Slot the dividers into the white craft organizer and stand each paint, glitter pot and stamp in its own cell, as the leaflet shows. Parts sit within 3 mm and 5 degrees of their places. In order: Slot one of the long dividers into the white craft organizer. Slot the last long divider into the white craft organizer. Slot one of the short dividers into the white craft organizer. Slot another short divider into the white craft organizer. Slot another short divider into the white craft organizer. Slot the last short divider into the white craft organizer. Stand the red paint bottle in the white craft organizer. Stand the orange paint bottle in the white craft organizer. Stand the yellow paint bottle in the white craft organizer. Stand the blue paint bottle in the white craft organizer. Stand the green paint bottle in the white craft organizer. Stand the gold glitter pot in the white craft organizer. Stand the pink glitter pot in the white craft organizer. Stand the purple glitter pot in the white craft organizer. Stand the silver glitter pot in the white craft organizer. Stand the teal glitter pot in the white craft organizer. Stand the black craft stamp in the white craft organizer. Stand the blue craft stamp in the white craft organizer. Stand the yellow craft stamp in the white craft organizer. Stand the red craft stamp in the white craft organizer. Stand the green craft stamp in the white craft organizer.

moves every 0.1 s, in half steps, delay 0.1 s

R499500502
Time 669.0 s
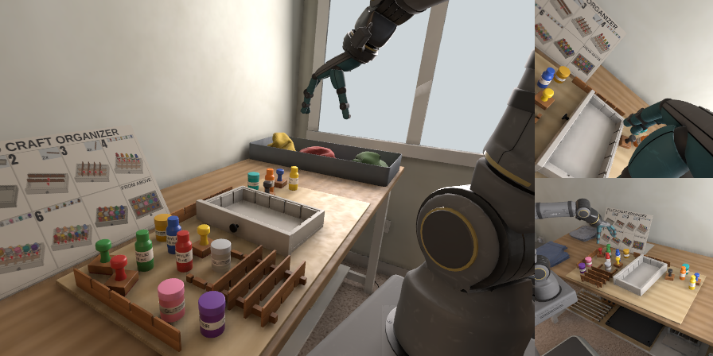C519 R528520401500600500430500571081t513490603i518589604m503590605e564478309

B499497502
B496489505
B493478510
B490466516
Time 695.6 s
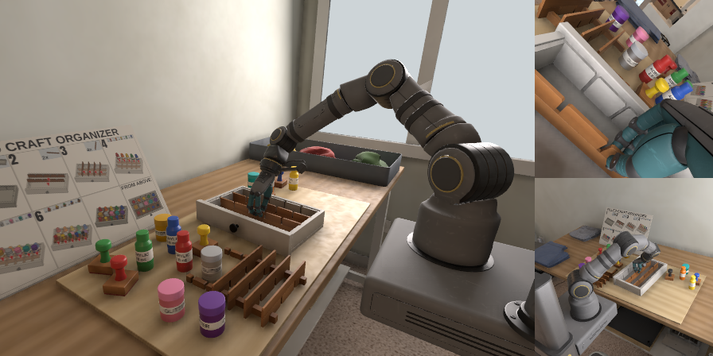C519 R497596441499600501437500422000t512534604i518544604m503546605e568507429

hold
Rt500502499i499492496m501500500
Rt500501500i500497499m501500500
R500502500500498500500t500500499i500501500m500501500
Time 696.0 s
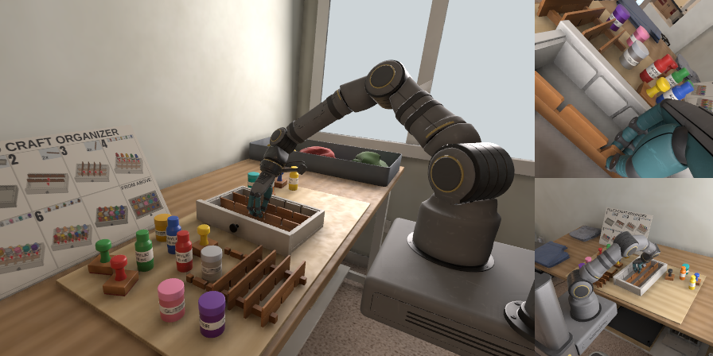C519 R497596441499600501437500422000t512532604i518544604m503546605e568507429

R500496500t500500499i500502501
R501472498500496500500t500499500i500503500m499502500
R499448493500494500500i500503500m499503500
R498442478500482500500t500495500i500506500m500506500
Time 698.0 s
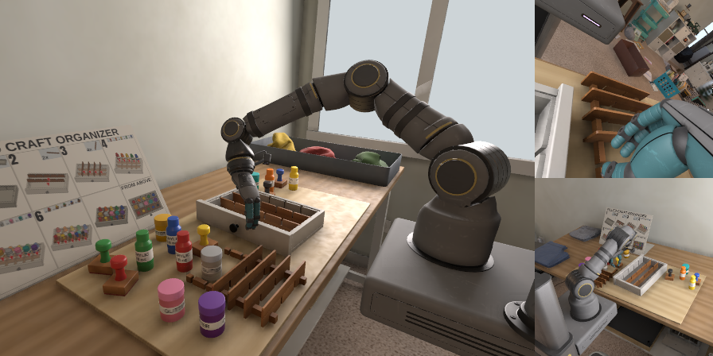C519 R492586406499600500531500405016t513525604i518554605m504554605e552508419

R489504440500450500500
R489504440501450498500
R490504438501450498500
R489504440500452500500
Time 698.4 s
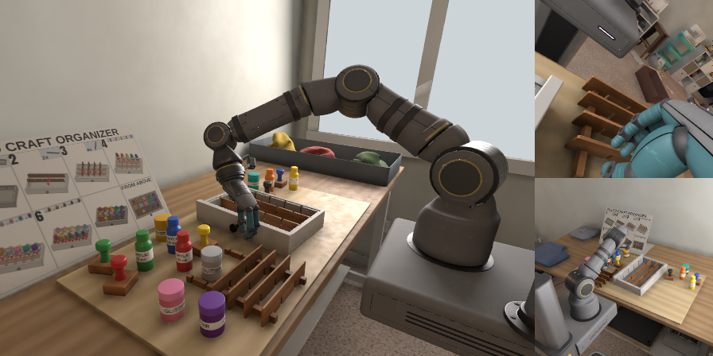C519 R490587396500600500556500417016t513525604i518554605m504554605e546511415

R492504439500452500500
R491502441500452500500
R492502443500454500500
R492502452500462500500
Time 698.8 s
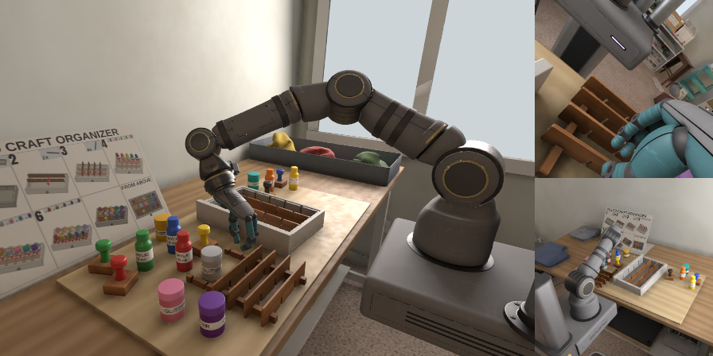C519 R488587387500600500576500435016t513525604i518554605m504554605e540514409

R494502465500470500500
R498502478500482500500
R499500490
hold
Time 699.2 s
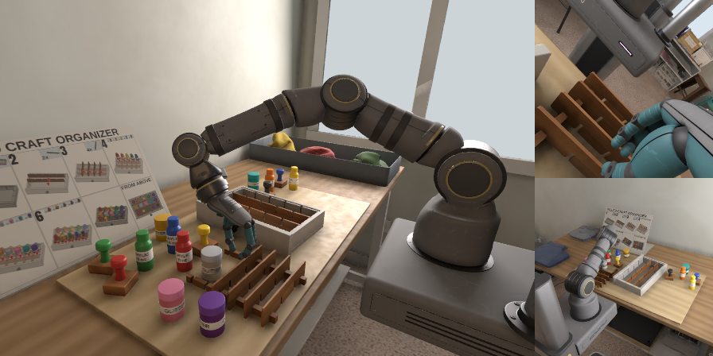C519 R487588381500600500585500448016t513525604i518554605m504554605e536516404

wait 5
R501500503
hold
hold
R502522501
R502544501
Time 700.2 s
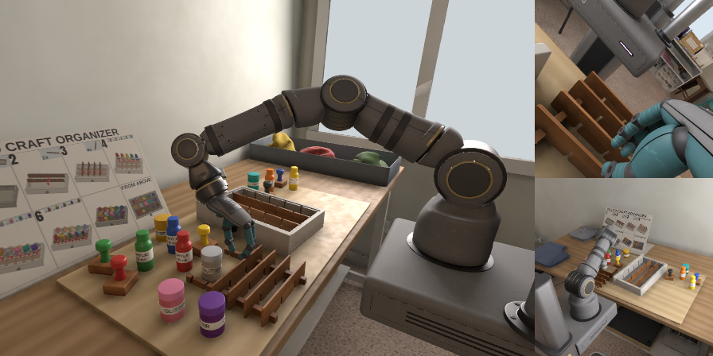C519 R487588381500600500586500448016t513525604i518554605m504554605e536516404

R502558501
R501554503
R501536503
R502518501
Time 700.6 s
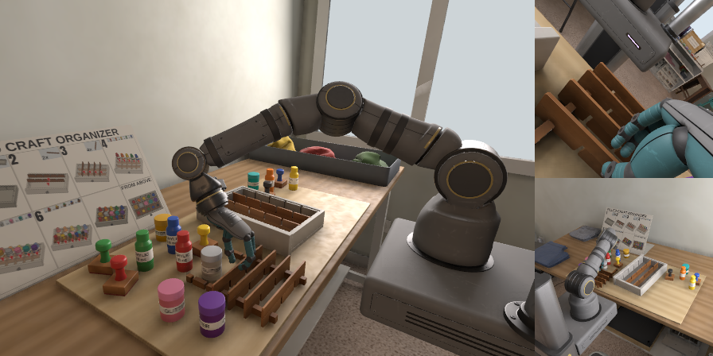C519 R487596381500600500586500448016t513525604i518554605m504554605e534520404

hold
hold
hold
hold
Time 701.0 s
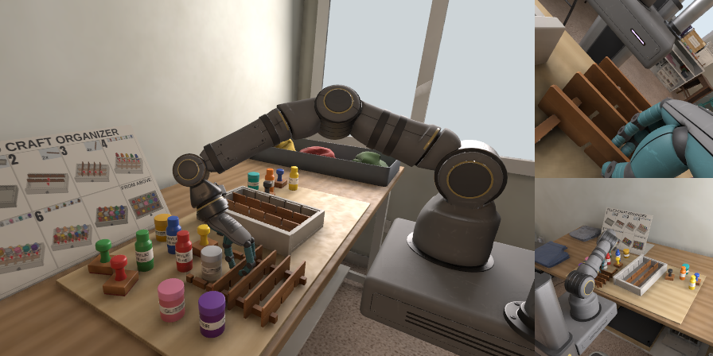C519 R487598381500600500586500448016t513525604i518554605m504554605e534521404

Rt501510500i500494500m500495501
hold
Rt501509499i500493499m500494500
Ri499492498m500495500
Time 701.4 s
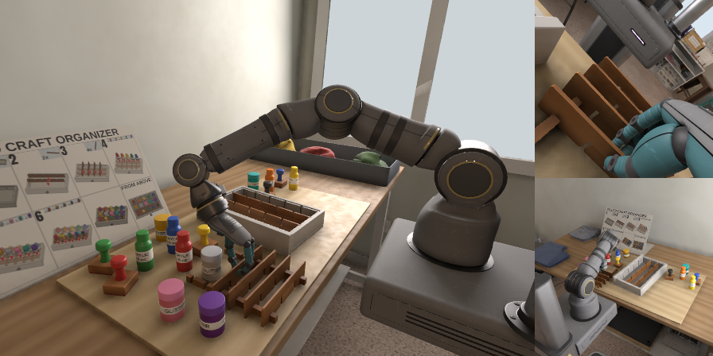C519 R487598381500600500586500448004t514533605i518549605m504550606e534521404

Rt500504498i499491496m500497499
Rt500506498i499490496m500496499
Rt500510496i499490495m500495498
Rt501513495i499490495
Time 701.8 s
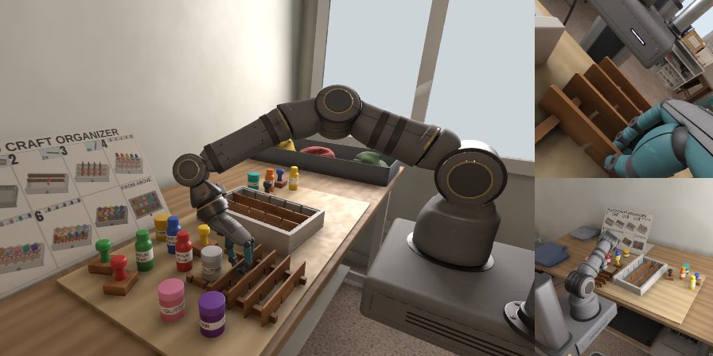C519 R487598381500600500586500448000t513532604i518545604m504546605e534521404

Rt501516494m499496498
Rt501518493i500491496
hold
hold
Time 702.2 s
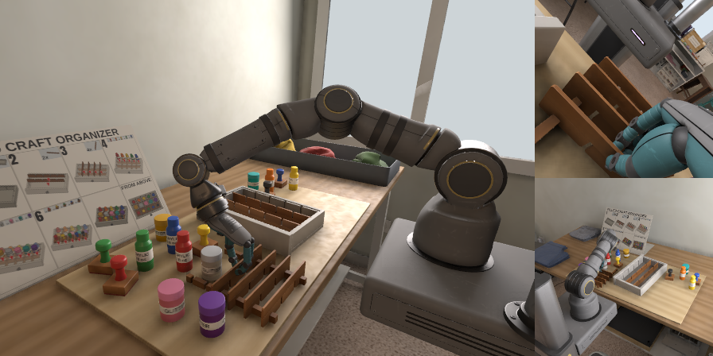C519 R487598381500600500586500448000t513533604i518545604m502546605e534521404

R499466502
R501436503500504500500
R500422504500516500500
R501430510500532500500
